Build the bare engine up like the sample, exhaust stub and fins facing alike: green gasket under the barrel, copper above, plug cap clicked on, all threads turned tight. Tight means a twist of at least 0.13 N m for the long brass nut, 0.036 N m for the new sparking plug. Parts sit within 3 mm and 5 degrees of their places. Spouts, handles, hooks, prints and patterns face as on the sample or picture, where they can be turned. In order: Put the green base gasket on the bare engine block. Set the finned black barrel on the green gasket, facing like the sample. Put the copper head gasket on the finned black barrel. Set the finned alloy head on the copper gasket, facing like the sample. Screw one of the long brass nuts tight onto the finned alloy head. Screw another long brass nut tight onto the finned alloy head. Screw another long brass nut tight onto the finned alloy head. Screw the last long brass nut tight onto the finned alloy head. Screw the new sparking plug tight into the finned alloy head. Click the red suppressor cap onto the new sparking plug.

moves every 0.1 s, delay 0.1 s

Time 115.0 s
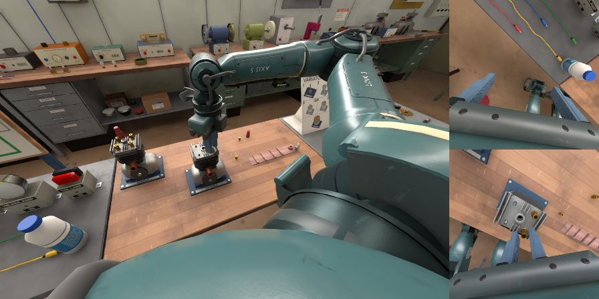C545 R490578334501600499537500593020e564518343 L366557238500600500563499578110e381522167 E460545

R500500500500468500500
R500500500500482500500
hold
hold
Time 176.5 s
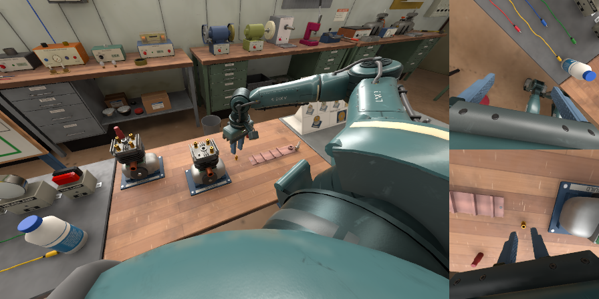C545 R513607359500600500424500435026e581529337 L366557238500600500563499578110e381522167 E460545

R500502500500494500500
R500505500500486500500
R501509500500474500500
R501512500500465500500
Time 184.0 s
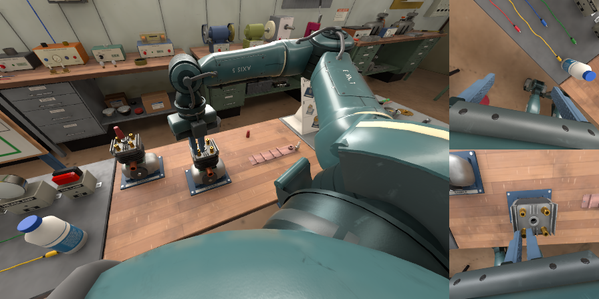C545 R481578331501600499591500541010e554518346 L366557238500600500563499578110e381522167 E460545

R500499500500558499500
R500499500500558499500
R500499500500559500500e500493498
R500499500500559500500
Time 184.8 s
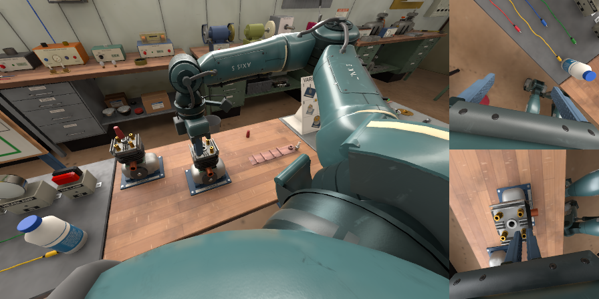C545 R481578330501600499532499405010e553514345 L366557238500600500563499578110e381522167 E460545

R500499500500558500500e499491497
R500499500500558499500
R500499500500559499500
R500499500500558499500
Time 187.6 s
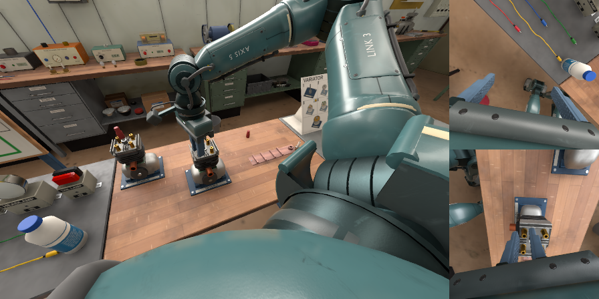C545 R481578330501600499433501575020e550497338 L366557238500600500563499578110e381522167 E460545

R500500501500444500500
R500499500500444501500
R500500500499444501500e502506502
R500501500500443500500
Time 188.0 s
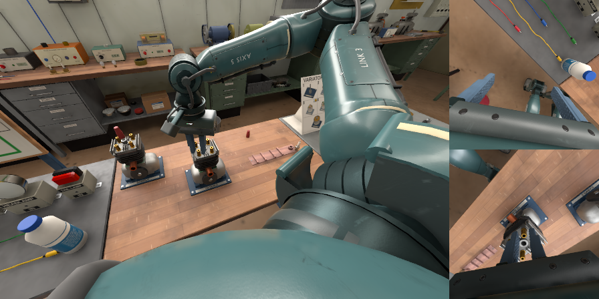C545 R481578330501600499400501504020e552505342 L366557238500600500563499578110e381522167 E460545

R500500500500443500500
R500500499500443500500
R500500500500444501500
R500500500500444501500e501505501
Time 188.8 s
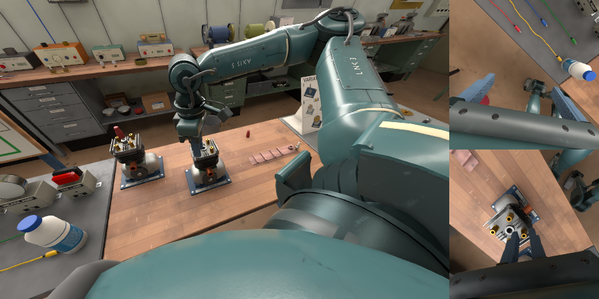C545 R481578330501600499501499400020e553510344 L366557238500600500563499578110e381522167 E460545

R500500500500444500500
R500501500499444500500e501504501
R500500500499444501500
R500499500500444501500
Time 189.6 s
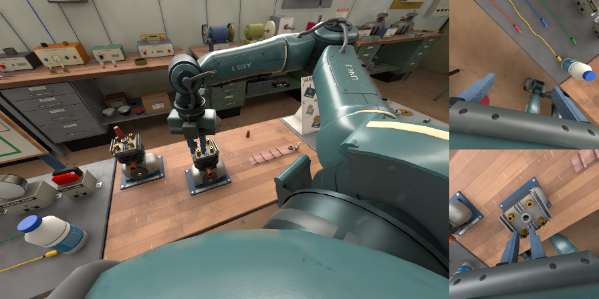C545 R481578330501600499600499506020e553514345 L366557238500600500563499578110e381522167 E460545

R500500500500444500500e501504501
R500500500499444500500
R500500500499444500500
R500500500500444501500e502504501
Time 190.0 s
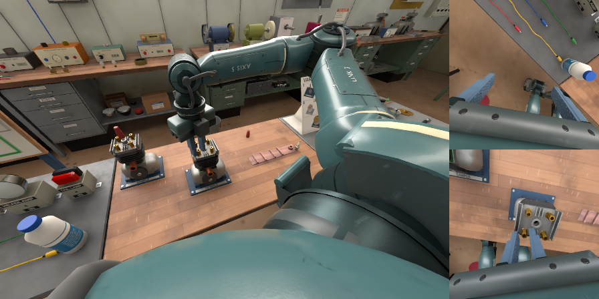C545 R481578330501600499565500576020e553516345 L366557238500600500563499578110e381522167 E460545

R500500500500446501500
R500500500500455500500
R500501500500466500500
R500500500500481500500
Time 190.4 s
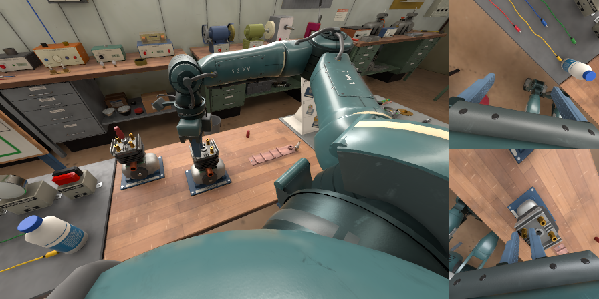C545 R481578330501600499500501600020e554518346 L366557238500600500563499578110e381522167 E460545

hold
hold
R500500500500501500494
hold
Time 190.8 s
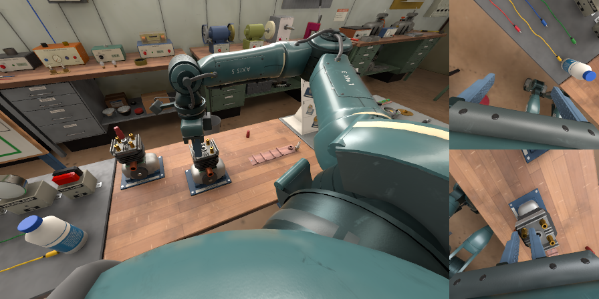C545 R481578330501600499489501599018e554519346 L366557238500600500563499578110e381522167 E460545

R500500500500500500495
hold
R500500500500500500497
hold
R500500500500502500497e500496499
R500500500500511500497
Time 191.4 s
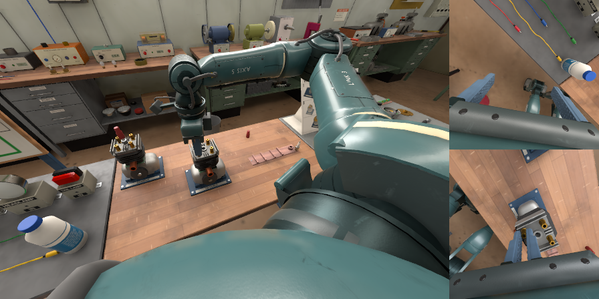C545 R481578331501600499489501599011e553519346 L366557238500600500563499578110e381522167 E460545

R500500500500523500497
R500500500500538500500
R500500500500550500500e500496499
R500500500500555500500
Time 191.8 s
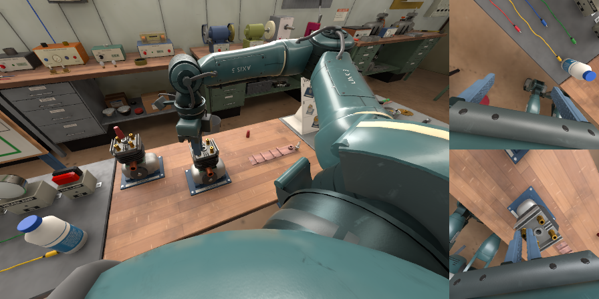C545 R481578330501600499521501598010e554518346 L366557238500600500563499578110e381522167 E460545

R500500500500556499500
R500500500500556499500e499495499
R500500500500556499500
R500500500500556499500
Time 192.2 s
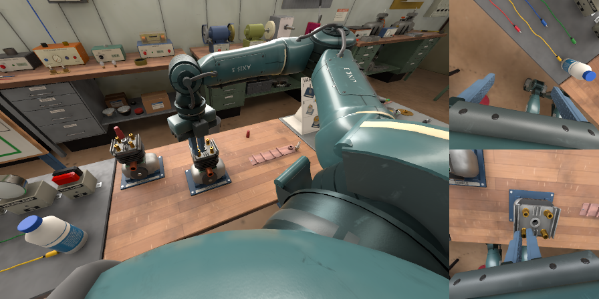C545 R481578331501600499585500553010e554516345 L366557238500600500563499578110e381522167 E460545

R500500500500556499500e500495499
R500500500501557499500
R500500500501557499500
R500500500500556500500e499494498
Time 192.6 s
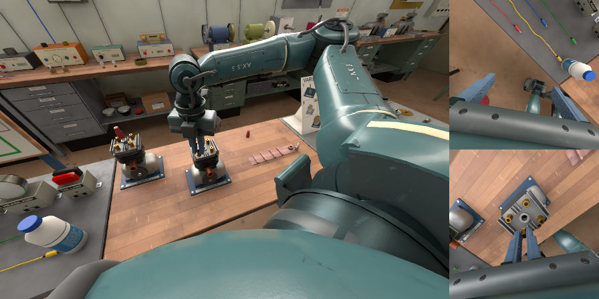C545 R481578331501600499597499475010e553514345 L366557238500600500563499578110e381522167 E460545

R500500500500556500500
R500500500500557499500
R500500500500557499500e499495499
R500500500500556500500
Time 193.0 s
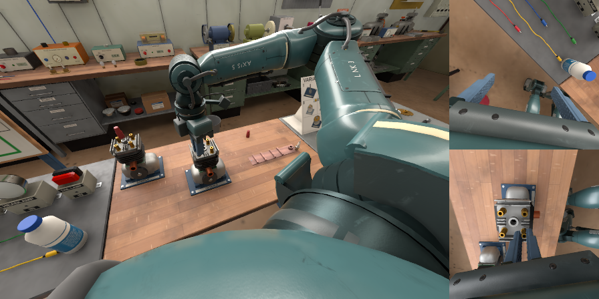C545 R481578331501600499549499413010e553512344 L366557238500600500563499578110e381522167 E460545

R500500500500556500500e500494498
R500500500500557499500
R500500500500556499500
R500500500500556499500e498492498
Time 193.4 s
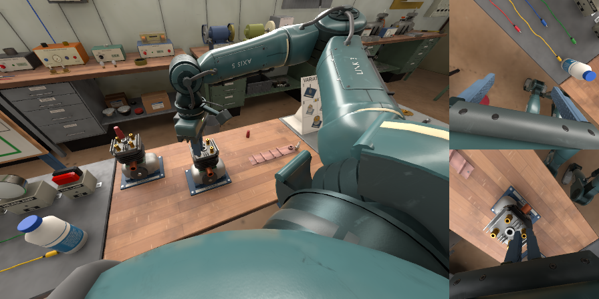C545 R481578330501600499471499404010e553510343 L366557238500600500563499578110e381522167 E460545

R500500500500556499500
R500500500500557499500
R500500500500556500500e499493497
R500500500501557499500
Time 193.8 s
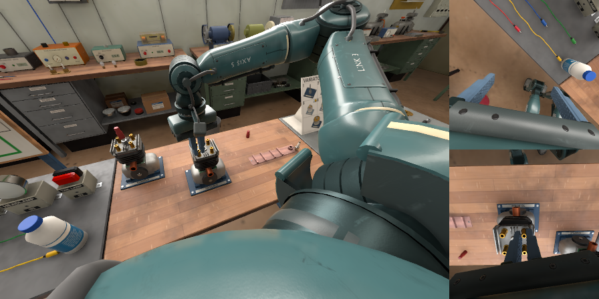C545 R481578330501600499411500455010e553508343 L366557238500600500563499578110e381522167 E460545

R500500500501557499500
R500500500500556499500
R500500500500556500500e498491496
R500500500500556500500
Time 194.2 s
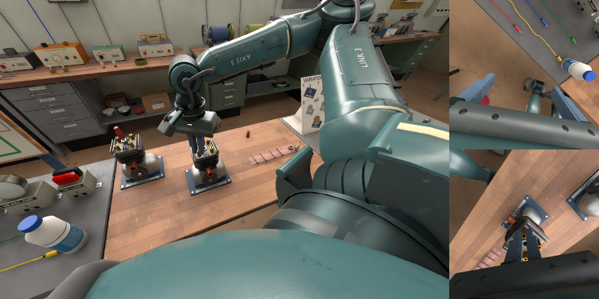C545 R481578330501600499406501534010e552504342 L366557238500600500563499578110e381522167 E460545

R500500500500554499500
R500500500500545499500
R500500500500533500500e498491496
R500500500500519500500
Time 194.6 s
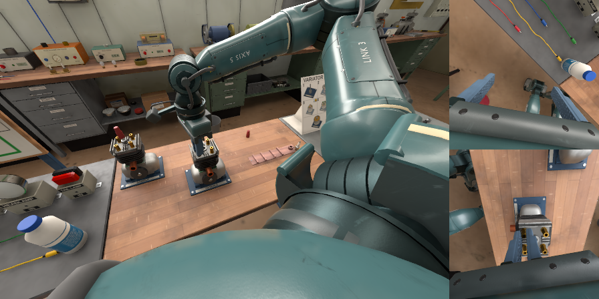C545 R481578330501600499454501589010e551501340 L366557238500600500563499578110e381522167 E460545

hold
hold
hold
R500500500500497500509
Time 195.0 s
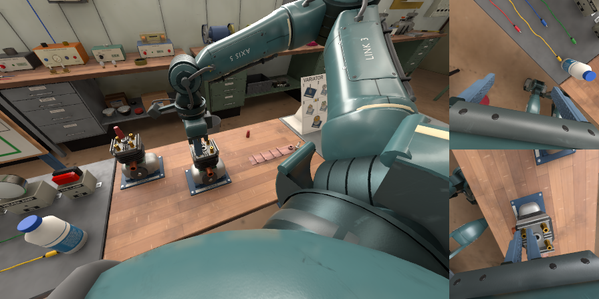C545 R481578330501600499470501595010e551499339 L366557238500600500563499578110e381522167 E460545

R500500500500494500500
R500500500500486500500
R500500500500476500500
R500500500500462500500
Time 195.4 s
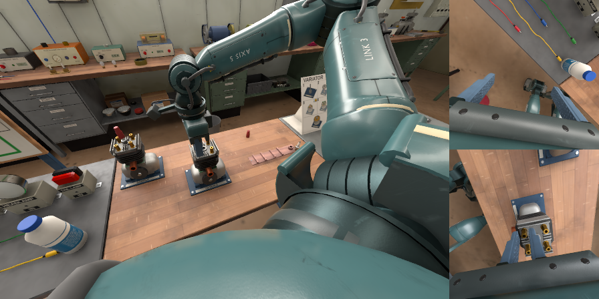C545 R481578330501600499460501592019e551500340 L366557238500600500563499578110e381522167 E460545

R500500500500451500500e501506503
R500500500500445500500
R500500500500444500500
R500501500500444500500
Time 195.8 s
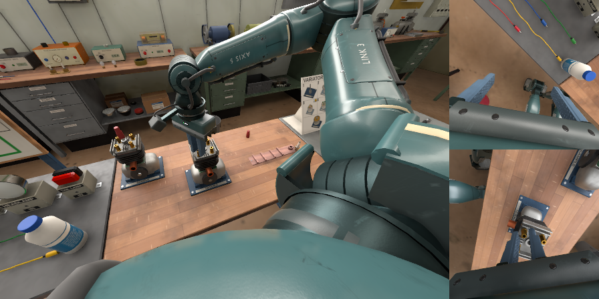C545 R481578330501600499413501549019e552503341 L366557238500600500563499578110e381522167 E460545

R500500500500444501500e502506502
R500500500499444501500
R500500500500444500500
R500500500500444500500
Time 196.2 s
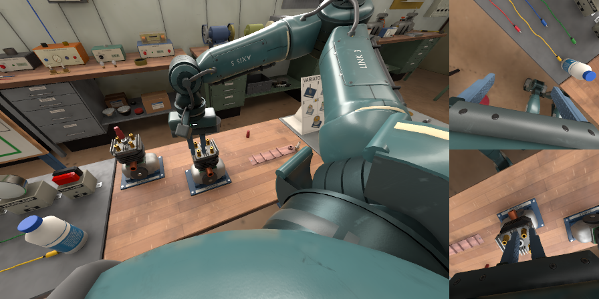C545 R481578330501600499404500471019e553506342 L366557238500600500563499578110e381522167 E460545

R500500500500444500500e501506502
R500500500500444501500
R500500500500444501500e501504501
R500500500500444500500
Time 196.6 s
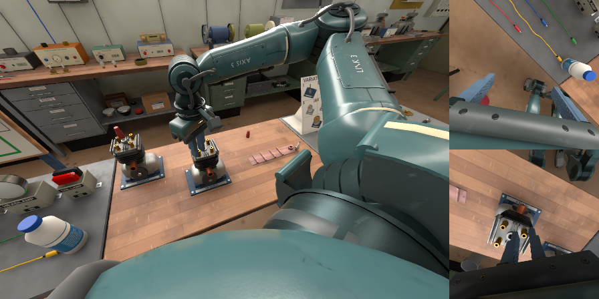C545 R481578330501600499454500411019e553509343 L366557238500600500563499578110e381522167 E460545

R500500500500444500500
R500500500499444500500e501504501
R500500500499444500500
R500500500500443500500
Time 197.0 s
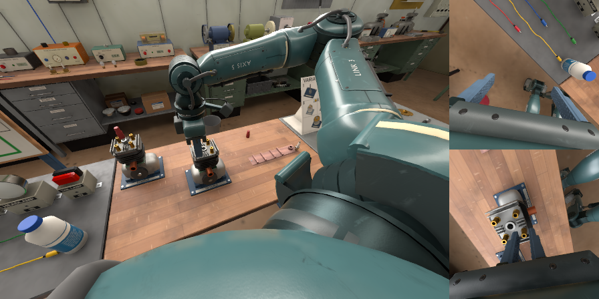C545 R481578330501600499532499405019e553511344 L366557238500600500563499578110e381522167 E460545

R500500500500444501500
R500500500500444501500e501504501
R500500500500444500500
R500500500500443500500
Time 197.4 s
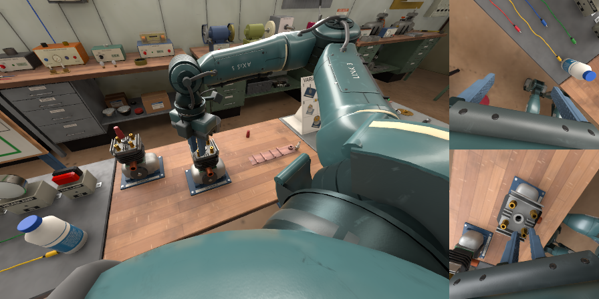C545 R481578330501600499590499457019e553513345 L366557238500600500563499578110e381522167 E460545

R500500500500444500500e501504501
R500500500500444501500
R500500500500444500500
R500501500500444500500e500503501
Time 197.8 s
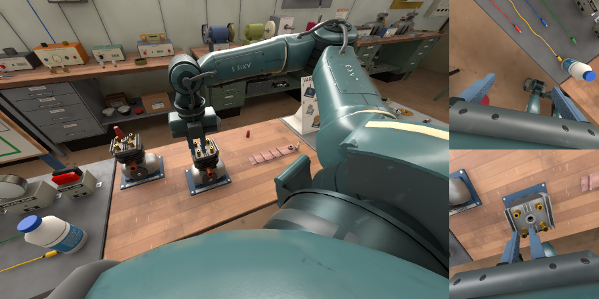C545 R481578330501600499593500536019e554515345 L366557238500600500563499578110e381522167 E460545

R500501500500444500500
R500500500500444500500
R500500500500446500500e500504501
R500500500499455500500
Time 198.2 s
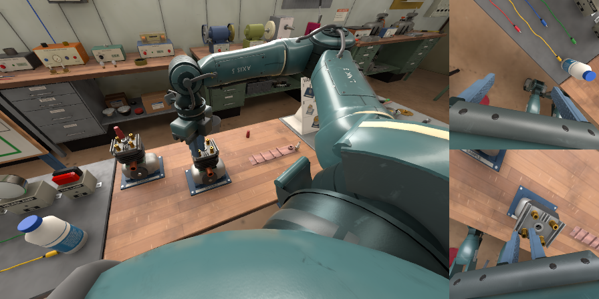C545 R481578330501600499539500592019e553517345 L366557238500600500563499578110e381522167 E460545

R500500500500467500500
R500500500500482500500
hold
hold
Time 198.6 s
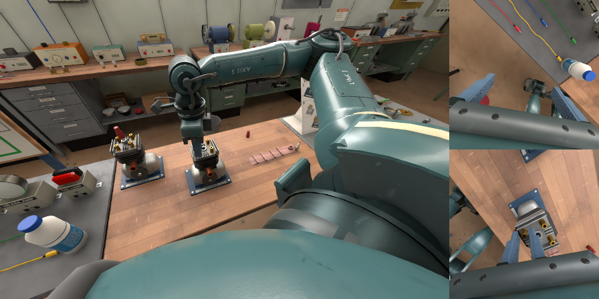C545 R481578330501600499490501599019e553518346 L366557238500600500563499578110e381522167 E460545

R500500500500500500494
hold
hold
R500500500500500500496
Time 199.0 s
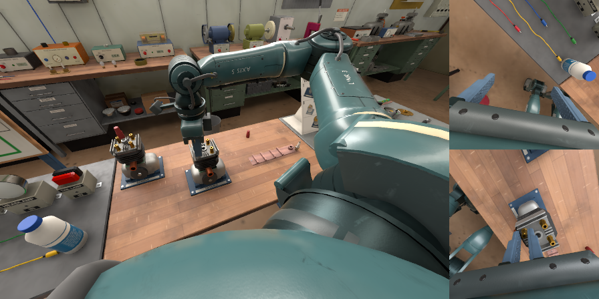C545 R481578330501600499489501599013e553518346 L366557238500600500563499578110e381522167 E460545

hold
R500500500500500500497
hold
R500500500500500500497
R500500500500502500500
R500500500500511500497
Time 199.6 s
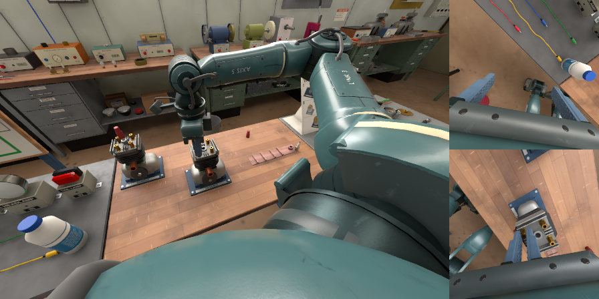C545 R481578331501600499489501599010e553518346 L366557238500600500563499578110e381522167 E460545

R500500500500523500500e501496499
R500500500500538500500
R500500500500549500500
R500500500500554500500e500495499
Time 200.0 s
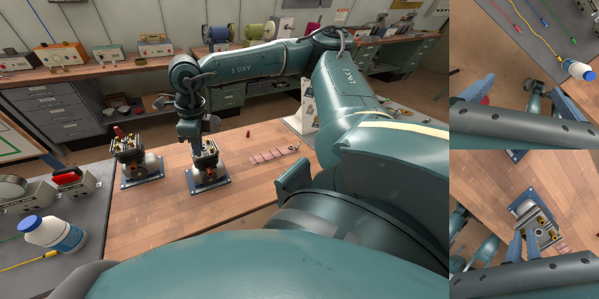C545 R481578331501600499521501598010e554517345 L366557238500600500563499578110e381522167 E460545

R500500500500556499500
R500500500500556499500
R500500500500556500500e501496499
R500500500500556500500
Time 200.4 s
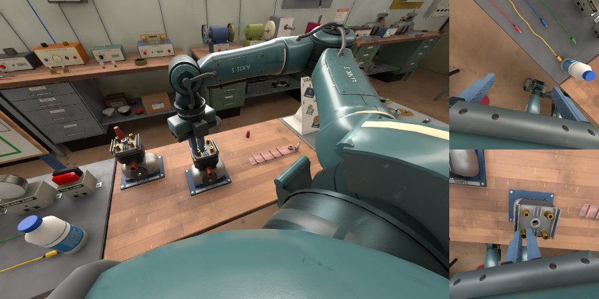C545 R481578331501600499584500555010e553516345 L366557238500600500563499578110e381522167 E460545

R500500499500556500500
R500500499500556499500e499495499
R500500499500556499500
R500500500500556500500e499494498
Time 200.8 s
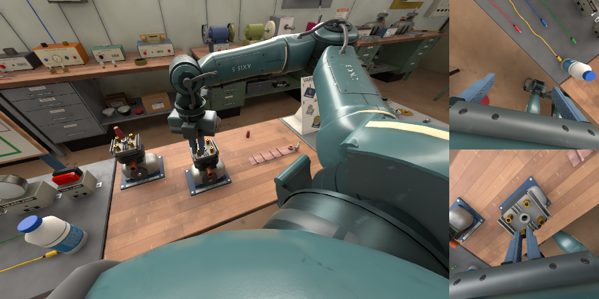C545 R481578330501600499597499477010e553514345 L366557238500600500563500578110e381522167 E460545

R500500500500555500500
R500500500500556499500
R500500500500556499500e499493498
R500500500500556500500
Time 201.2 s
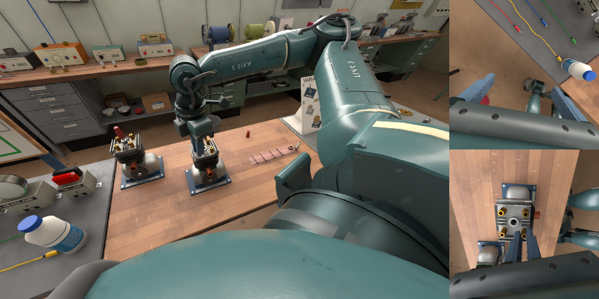C545 R481578331501600499551499414010e553512344 L366557238500600500563499578110e381522167 E460545

R500500500500556500500
R500500500500556499500e498493498
R500500500500556499500
R500500500500556499500
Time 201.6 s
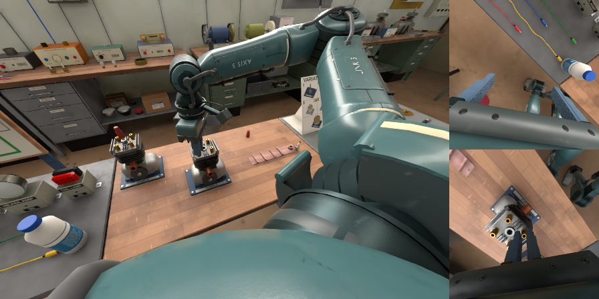C545 R481578330501600499474499404010e553509343 L366556238500600500563499578110e381522167 E460545

R500500500500556500500
R500500500500556499500e498492498
R500500500500555499500
R500500500501556499500
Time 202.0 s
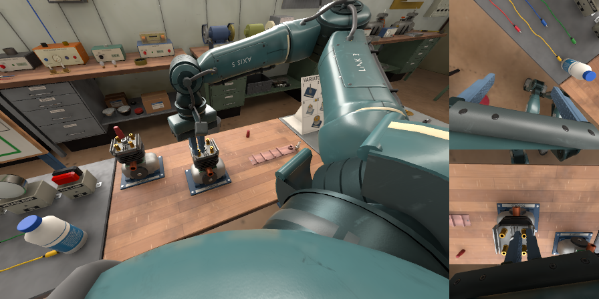C545 R481578330501600499412500452010e553507343 L366557238500600500563499578110e381522167 E460545

R500500500501556499500e498492497
R500500500500555499500
R500500500500556500500
R500500500500556500500e498490496
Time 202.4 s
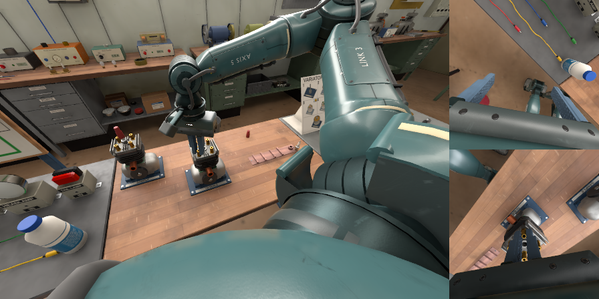C545 R481578330501600499404501529010e552504342 L366557238500600500563499578110e381522167 E460545

R500500500500554499500
R500500500500544499500
R500500500500533499500
R500500500500518500500
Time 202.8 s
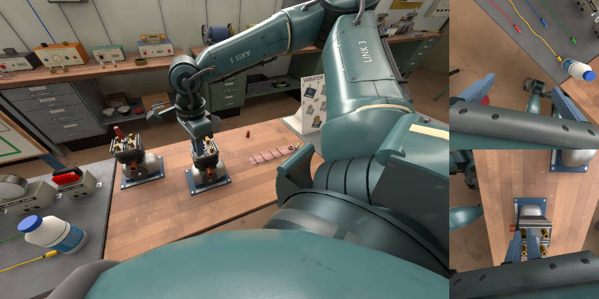C545 R481578330501600499450501586010e551501340 L366557238500600500563499578110e381522167 E460545

R500500500500507500500
hold
hold
R500500500500498500510
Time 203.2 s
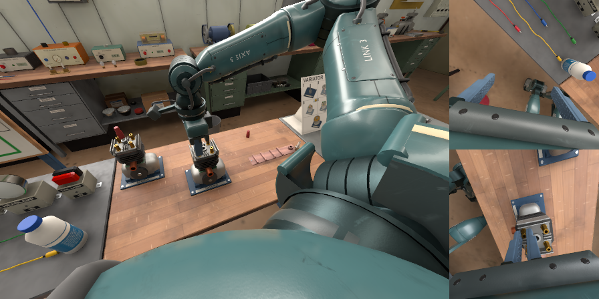C545 R481578330501600499465501593010e551500340 L366557238500600500563499578110e381522167 E460545

R500500500500494500500
R500500500500481500500
R500500500500467500500
R500500500500454500500e501505502
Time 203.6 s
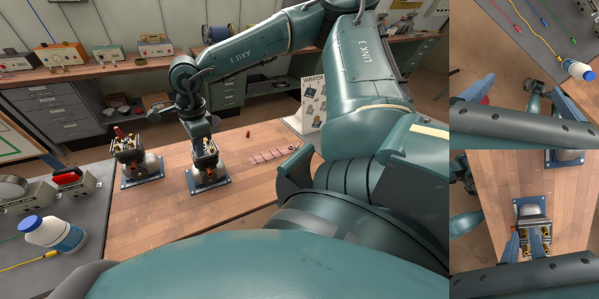C545 R481578330501600499448501585020e551501340 L366557238500600500563499578110e381522167 E460545

R500500500500447500500
R500500500500443500500
R500500500500442500500
R500500500500442501500e501506502
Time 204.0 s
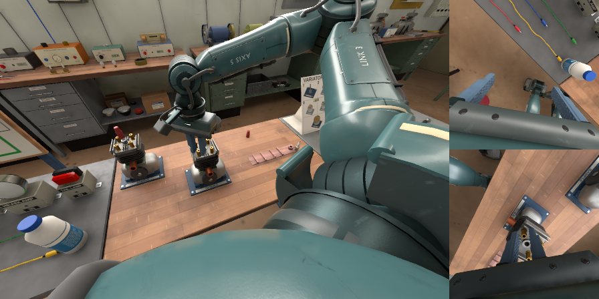C545 R481578330501600499403501526020e552504341 L366557238500600500563499578110e381522167 E460545

R500500500500442501500
R500500500500441500500
R500500500500441500500
R500500500500442500500e501505502
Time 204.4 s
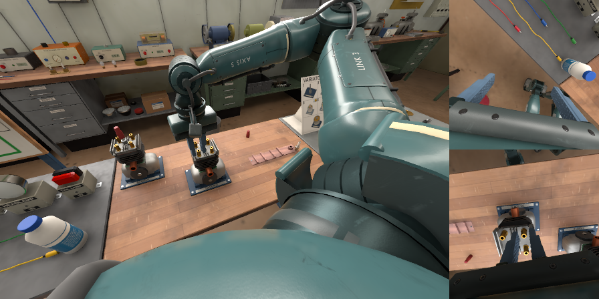C545 R481578330501600499416500445020e552507343 L366557238500600500563499578110e381522167 E460545

R500500500500443500500
R500500500500443500500
R500500500499442501500e502506501
R501500500499442501500
